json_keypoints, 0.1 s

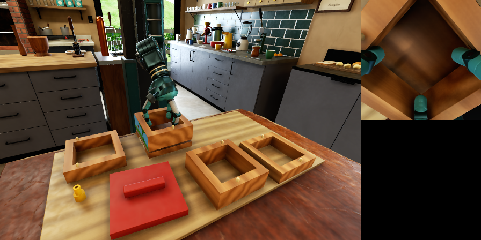R 356 -69 93, 0 0 -100, -96 -29 0, 89, tips 0 -58 153, 45 26 156, -42 24 156. Base. Camera 881 -261 400, -79 39 -48, 43 90 3
{"arm": {"points": [356.4, -69.3, 212.5, 408.1, -52.7, 92.4, 303.9, -84.8, 92.6], "thumb": [0.0, -57.9, 152.8], "index": [44.8, 25.9, 155.8], "middle": [-42.2, 24.4, 156.3]}, "base": [0.0, 0.0, 0.000]}

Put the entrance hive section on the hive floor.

{"arm": {"points": [353.1, -68.4, 215.5, 435.3, -44.8, 96.6, 274.5, -92.7, 94.3], "thumb": [0.0, -95.7, 142.8], "index": [94.8, 54.7, 134.1], "middle": [-94.8, 55.3, 134.9]}}
